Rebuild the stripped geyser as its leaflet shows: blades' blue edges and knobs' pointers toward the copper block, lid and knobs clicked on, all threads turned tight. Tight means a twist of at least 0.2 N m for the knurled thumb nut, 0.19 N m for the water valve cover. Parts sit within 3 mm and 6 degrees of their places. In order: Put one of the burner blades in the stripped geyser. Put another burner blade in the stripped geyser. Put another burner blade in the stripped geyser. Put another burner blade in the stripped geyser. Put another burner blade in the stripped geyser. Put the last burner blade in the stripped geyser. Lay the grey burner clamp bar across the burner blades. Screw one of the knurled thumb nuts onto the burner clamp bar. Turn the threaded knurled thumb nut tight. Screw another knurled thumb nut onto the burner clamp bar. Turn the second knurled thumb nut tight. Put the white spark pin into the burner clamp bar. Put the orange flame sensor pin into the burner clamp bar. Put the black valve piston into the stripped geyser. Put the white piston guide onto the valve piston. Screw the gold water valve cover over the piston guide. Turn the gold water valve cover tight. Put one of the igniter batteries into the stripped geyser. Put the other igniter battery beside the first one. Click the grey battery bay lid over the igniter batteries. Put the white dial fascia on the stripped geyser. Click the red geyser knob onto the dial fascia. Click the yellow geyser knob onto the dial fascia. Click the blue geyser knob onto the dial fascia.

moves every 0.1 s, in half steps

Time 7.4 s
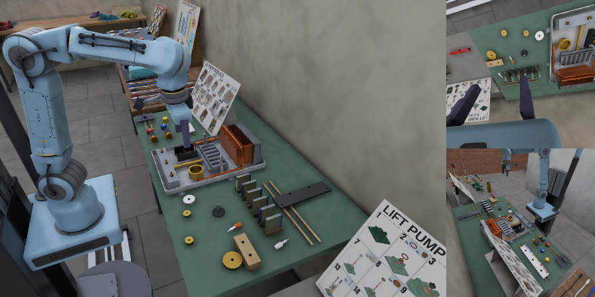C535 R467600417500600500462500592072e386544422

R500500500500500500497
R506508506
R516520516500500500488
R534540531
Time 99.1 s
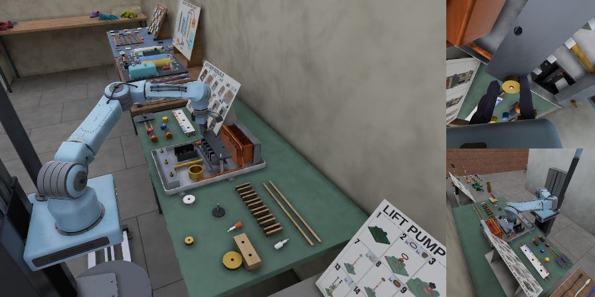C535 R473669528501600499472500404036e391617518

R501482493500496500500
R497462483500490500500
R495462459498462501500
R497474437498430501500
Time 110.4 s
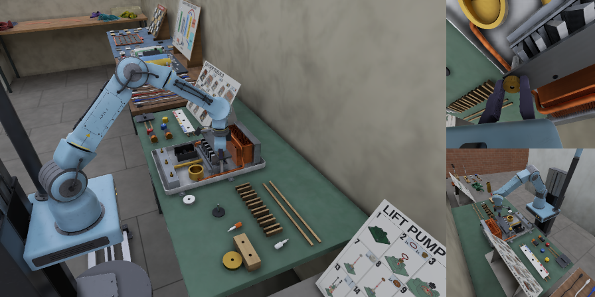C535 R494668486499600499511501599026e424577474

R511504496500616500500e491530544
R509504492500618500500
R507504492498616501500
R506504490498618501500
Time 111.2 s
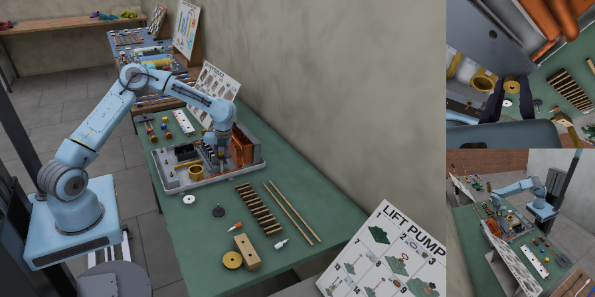C535 R497668482500600500595500469026e420590492

R492506491500616500500e487546542
R489506493500616500500e486548540
R488506495500616500500e486552540
R487506498498616501500
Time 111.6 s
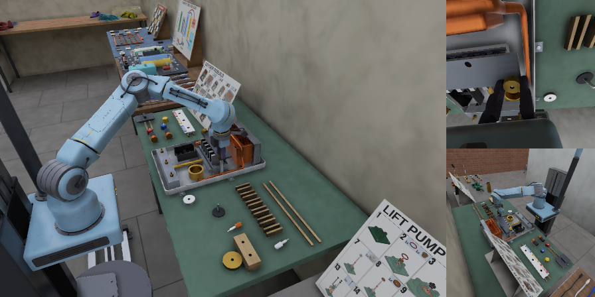C535 R495668480500600500536500407026e417600500

R487506501498614501500
R488506502499604498500
R491506505499586498500
R496506505498552501500
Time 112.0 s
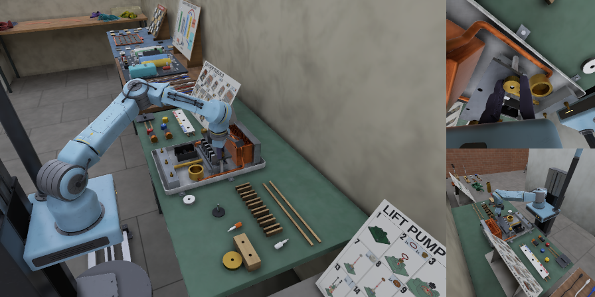C535 R492668480501600500461500408026e415610507

R499506503498518501500
hold
hold
R500500500500500500500
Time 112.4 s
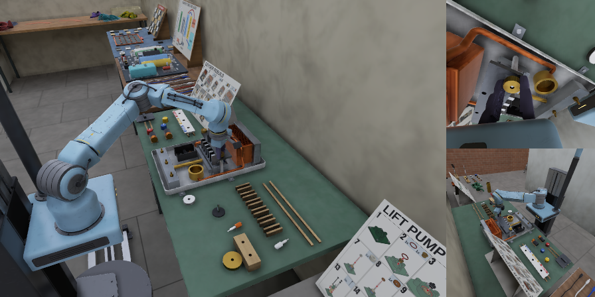C535 R492668480500600500454500411026e415612507

hold
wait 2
R500500500500500500510
R500500500500500500509
hold
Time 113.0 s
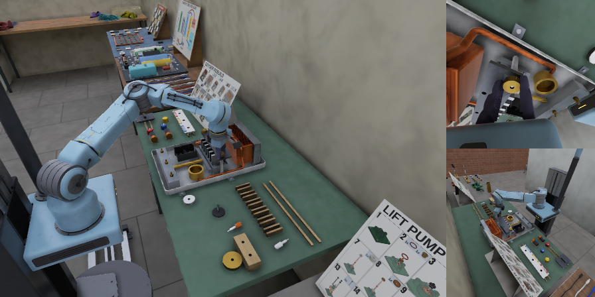C535 R492668480500600500454500411033e415612507

hold
R502500499500490500500
R504500495498460501500
R508502493499428503500
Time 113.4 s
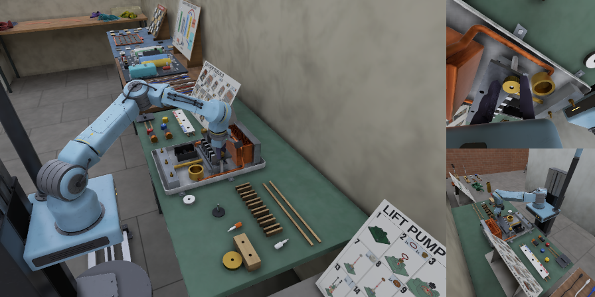C535 R493668479500600499466499406035e415610506

R511500496501404502500
R514500501503390501500
R515498505500384500500
R514498508500386500500
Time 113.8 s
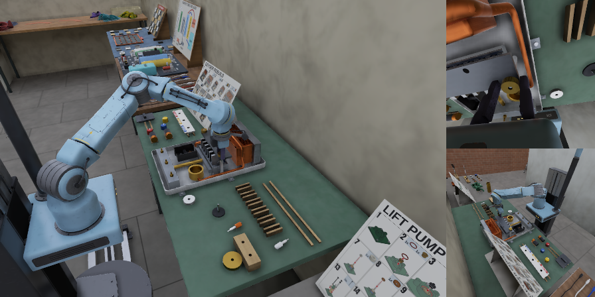C535 R495669479500600499543499410035e418598499

R512498509500388500500
R510500510501386502500e514464464
R506500515501384502500e512468465
R503500517500384500500
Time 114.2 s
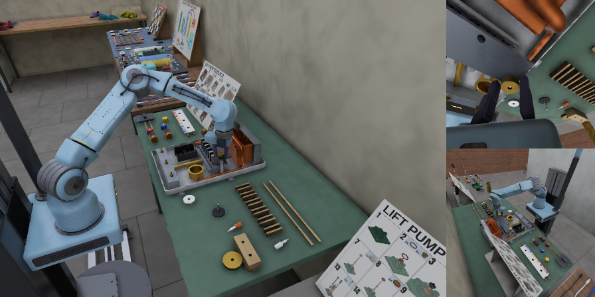C535 R497669481499600499593500464035e421590491

R500498516500386500500
R497498515501386502500
R495500515501386502500
R491500512500388500500
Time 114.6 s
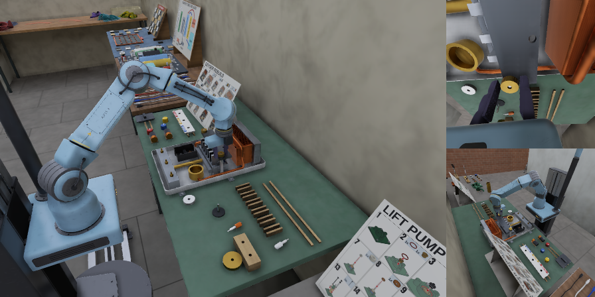C535 R497668485499600499581501558035e423583482

R487500510500386500500
R485500506500386500500e505474468
R484498504500388500500e503476468
R483500503500386500500e506476462
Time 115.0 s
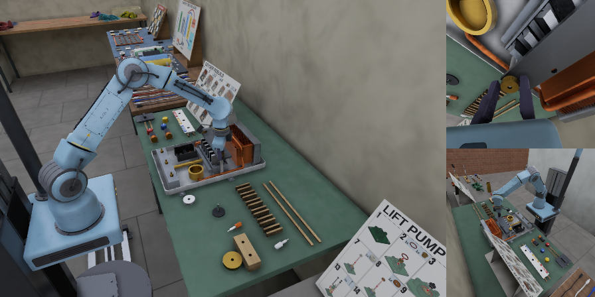C535 R494668487500600499507501600035e424577474

R486500496500388500500e508478458
R487498494501386502500e508480458
R485498490501386502500
R489500488500388500500
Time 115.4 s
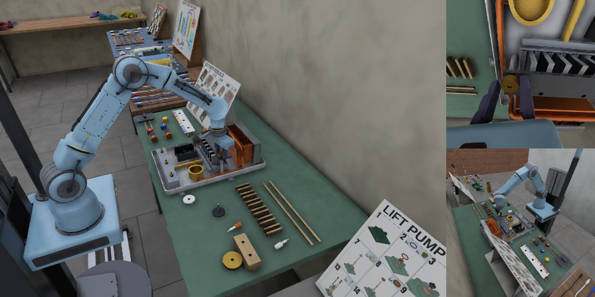C535 R491668485499600499429500570035e426572465

R492500486500386500500
R496500484500386500500
R499500482500386500500
R503500485502386499500
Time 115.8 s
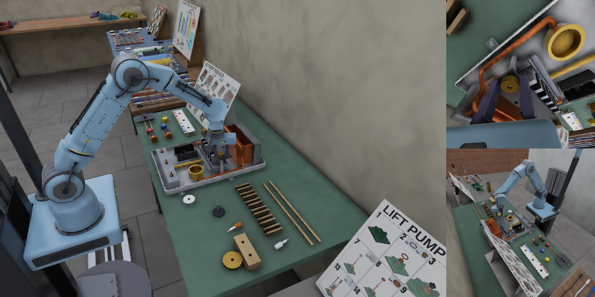C535 R489668482500600499400500490035e430570455

R505500485503386501500
R508500486501386502500e520502463
R512500489500390500500
R512500493500394500500
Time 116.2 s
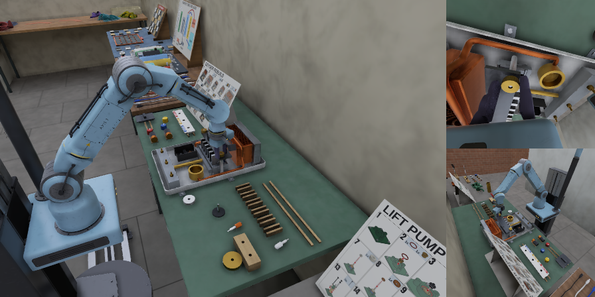C535 R491668480500600499442499418035e434570447

R514500497500404500500
R511500503500422500500
R506500503500456500500
hold
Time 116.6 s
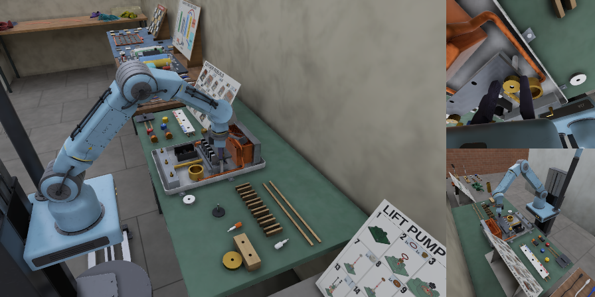C535 R493668479500600499495499400035e438572442

hold
R498500501501508502465
R497500502500534500500
R493500504500566500500
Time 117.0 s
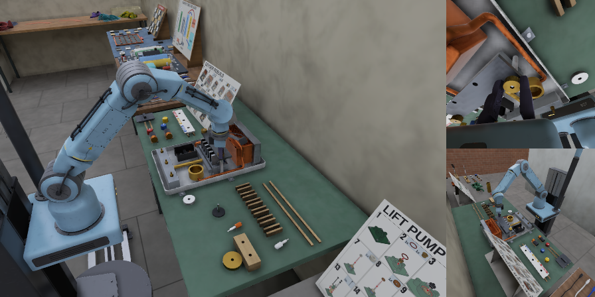C535 R493668479499600499491499400028e437572443

R490500506500592500500
R491500508500606500500
R492500509500612500500
R494500513500614500500e476496546
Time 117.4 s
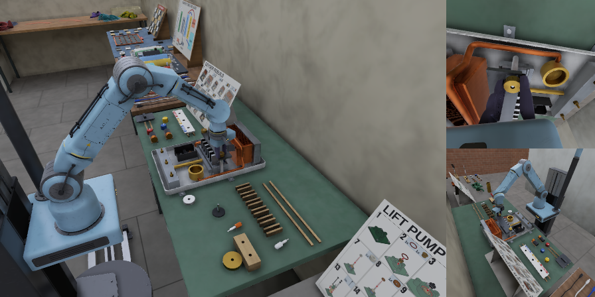C535 R491668480499600499428499431025e433571449

R496500514500614500500
R499500514500614500500
R502500515500614500500
R506500515498614501500
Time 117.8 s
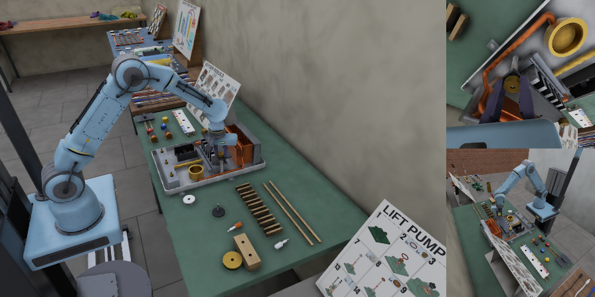C535 R490668483500600500402500521025e429571458

R508500514498614501500
R511502512499614498500
R512502509499614498500
R513502506499614498500
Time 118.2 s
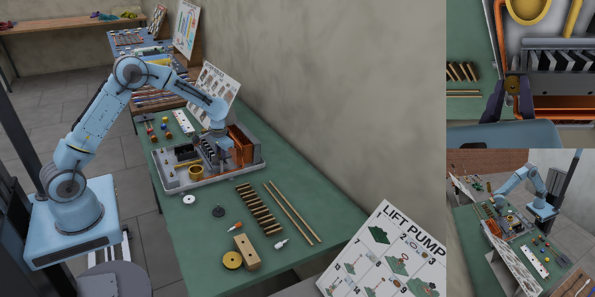C535 R491668485499600500443500582025e426573467

R514502504499612498500e487522546
R514502501500614500500e488526548
R514502497500614500500
R513502495497614499500
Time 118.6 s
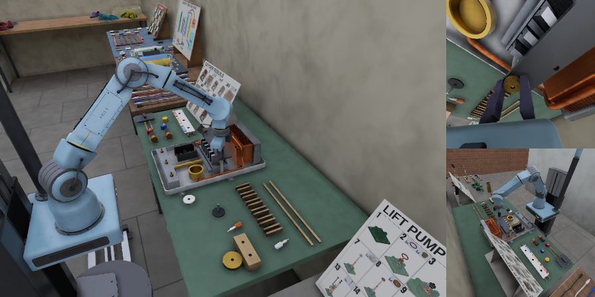C535 R494668486499600500536500593025e424578477

R511502491497614499500
R510502490500616500500
R506502487500614500500
R504502486498612501500
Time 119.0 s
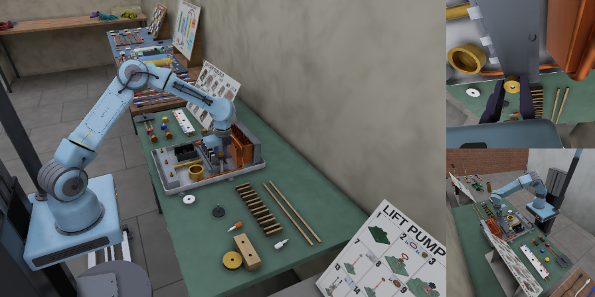C535 R496668484500600500594500534025e422584484

R501502486498614501500e488538544
R498502488498614501500
R495502487498612501500
R491504489498612501500
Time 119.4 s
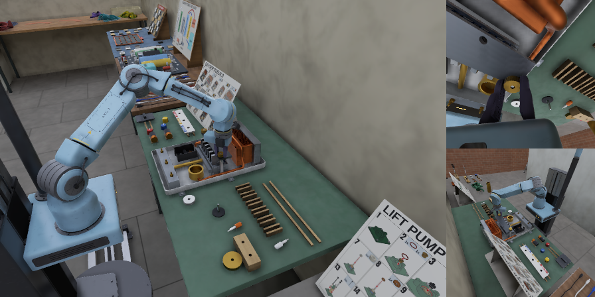C535 R496668481500600500587500451025e420592493

R490504490498614501500
R487504494497614499500
R486504496497614499500e485556543
R486504499498612501500e486560540
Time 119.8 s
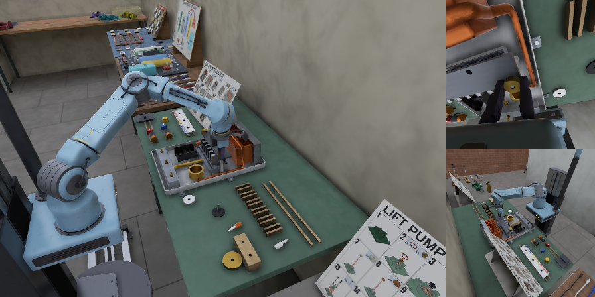C535 R494668479500600500518500402025e417602501

R488504502498598501500
R490504503498580501500
R493504504498548501500
hold
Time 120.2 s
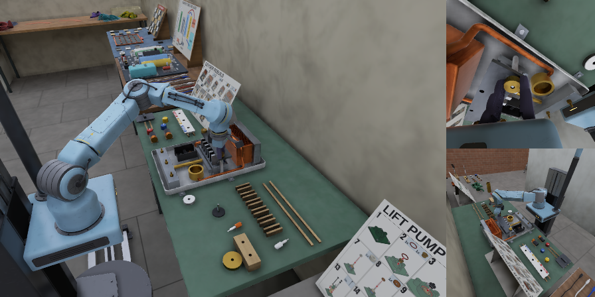C535 R493668480500600500461500408025e416610506

hold
hold
R500500500500500500500
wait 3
R500500500500500500510
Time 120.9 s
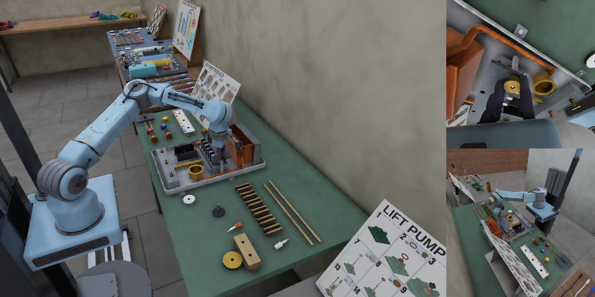C535 R493668480500600500459500409026e416610506

hold
hold
hold
R500500500500486500500
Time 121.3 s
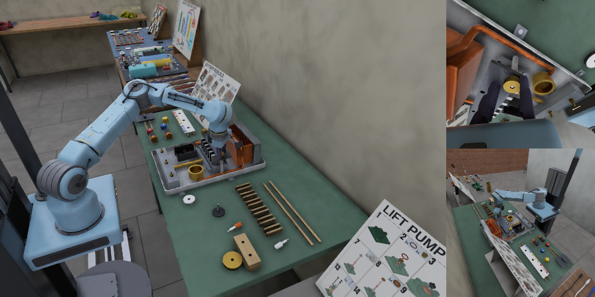C535 R493668479500600500461500408035e416610506

R502502496500454500500
R508504493500424500500
R511502496500404500500
R515498503500392500500
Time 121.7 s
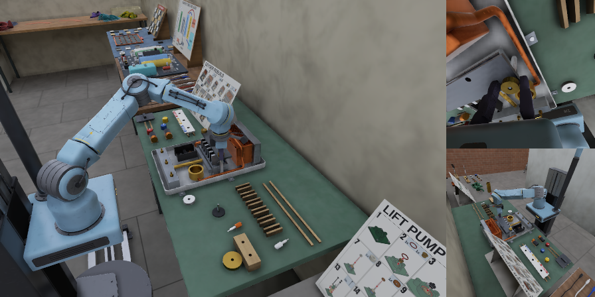C535 R494669479500600499521499402035e417603502

R515498505500388500500
R514498508500388500500
R511498512501388502500
R508500514501386502500
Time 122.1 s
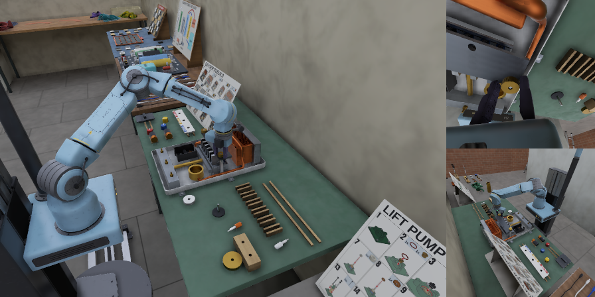C535 R497669481499600499588500452035e420593493

R506500515500386500500e512470468
R502498515500388500500e508472470
R497500515501388502500
R495500515501386502500
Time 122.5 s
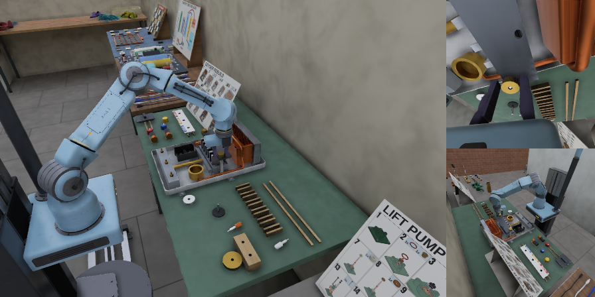C535 R497669484499600499593501536035e423586486

R493498516500386500500
R491498512500388500500
R488500507500390500500
R485500506500388500500
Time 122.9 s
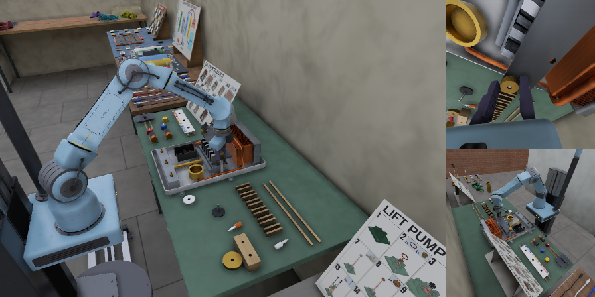C535 R495669486500600499534501594035e424579477

R484498504500386500500
R484500500501388502500e505478465
R484500496501390502500e506480467
R484500493500388500500
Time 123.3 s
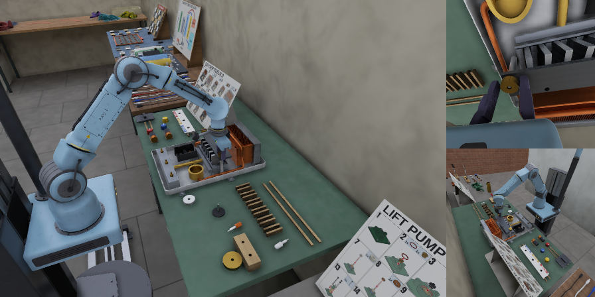C535 R491669486499600499450500587035e426574469

R490498490500386500500
R490500487500388500500
R492500486500388500500
R496498484500388500500
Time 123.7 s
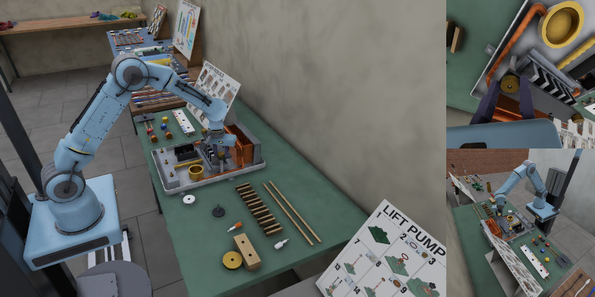C535 R489669483500600499402500519035e428571459

R500500484500388500500
R503500485503386501500
R505500485503388501500
R510500485500388500500e517504465
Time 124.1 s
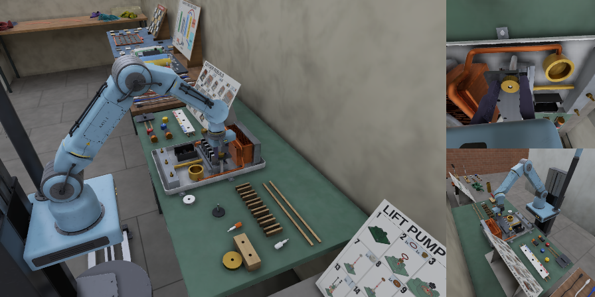C535 R490669480500600500422499437035e432570449

R512500489500388500500e517506470
R513500495500394500500
R513500499500408500500
R509500504501428502500
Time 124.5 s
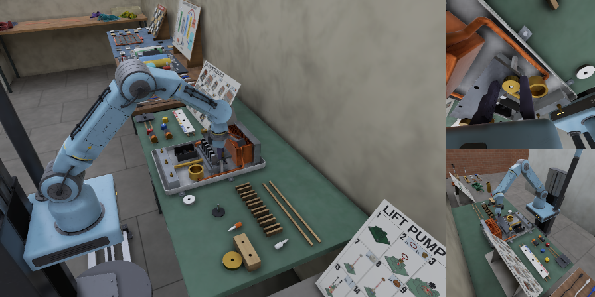C535 R493669479500600499486499401035e436572443

R505500504501462502500
hold
hold
R498500504500536500465
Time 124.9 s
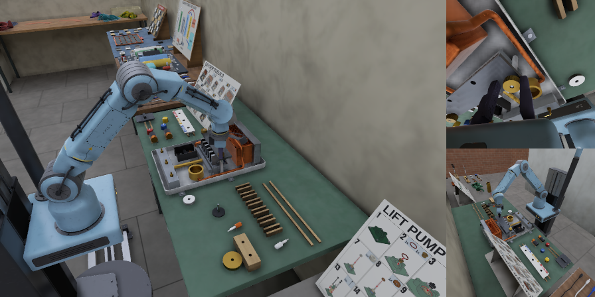C535 R493669479499600499493499400035e438573442

R493500504500572500500
R491500508500594500500
R487500510500608500500
R491500512499614498500
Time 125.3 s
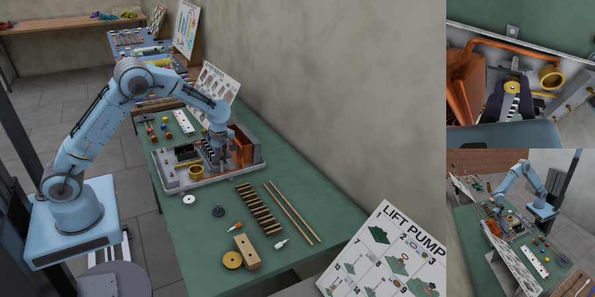C535 R491669480499600499428499430026e435571447

R492500514499616498500
R496500516500616500500
R498500517500616500500e479504549
R501500518500618500500
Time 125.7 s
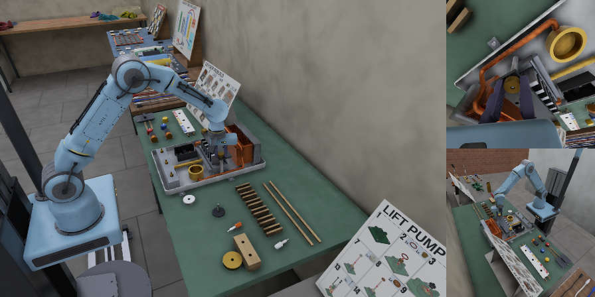C535 R490669482499600499400499509025e430571456

R504502516499616498500
R509502516499616498500
R511502515500616500500
R513502511500616500500
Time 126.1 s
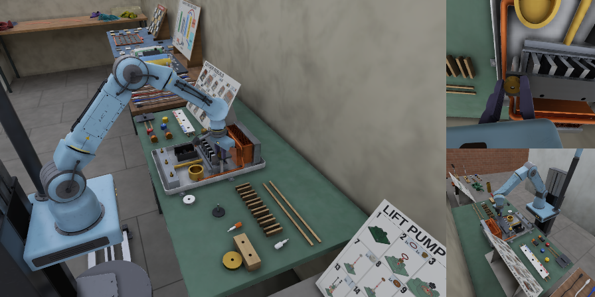C535 R491669485499600499443500582025e427573465

R514502508499616498500
R516502504499614498500e487522546
R514502501499616498500e488524548
R515502498499616498500e490524543
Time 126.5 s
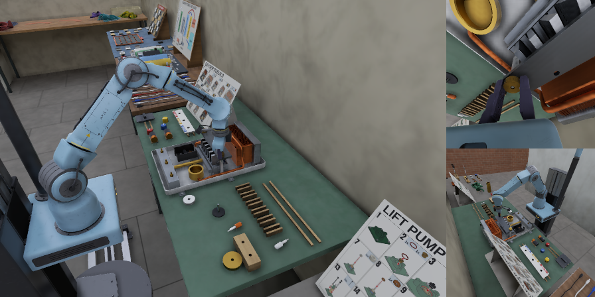C535 R494669486499600499525501597025e424577474

R513502495499614498500e492526542
R512502493499614498500e491528540
R510502490499616498500e491530540
R506502487499616498500e491530540
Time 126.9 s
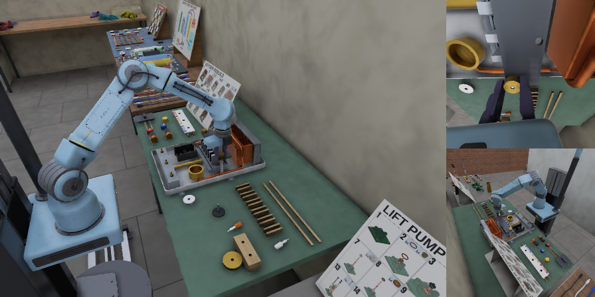C535 R496669484499600499589501545025e423583483

R504502486499618498500e489532541
R501502486500618500500e489536541
R498502488500614500500
R495502487499616498500
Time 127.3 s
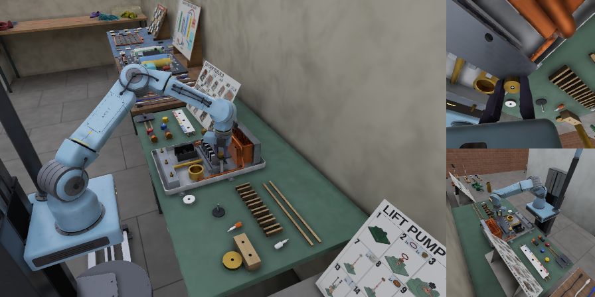C535 R497669482500600500592500462025e421590491

R491502489497618499500
R490502490498618501500
R487504494499616498500
R486504496499616498500
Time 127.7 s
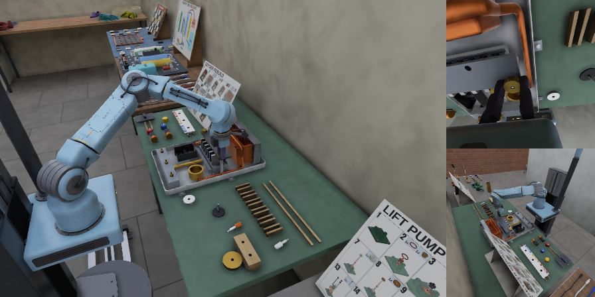C535 R495669480500600500530500405025e418598499

R486504499499614498500e484558541
R487504501497600499500e487556537
R489504504498584501500e491548528
R493504504500550500500
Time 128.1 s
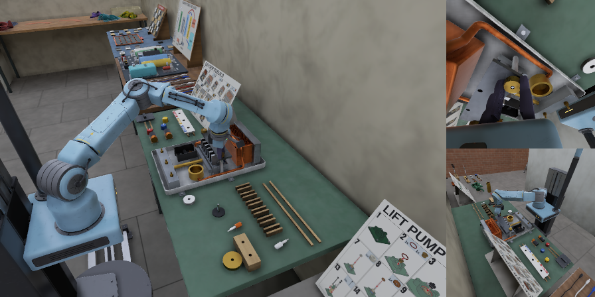C535 R493669479499600500464500407025e416609505

R496504505499518498500
hold
hold
R500500500500500500500
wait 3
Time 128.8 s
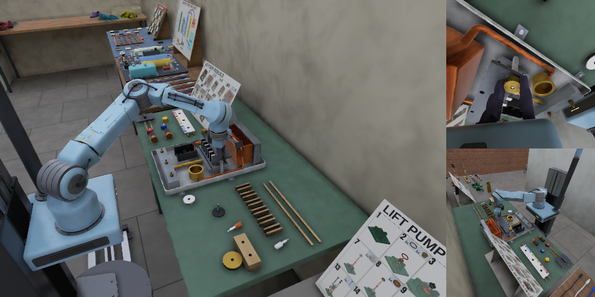C535 R493669479500600500461500408025e415610506

R500500500500500500510
hold
hold
hold
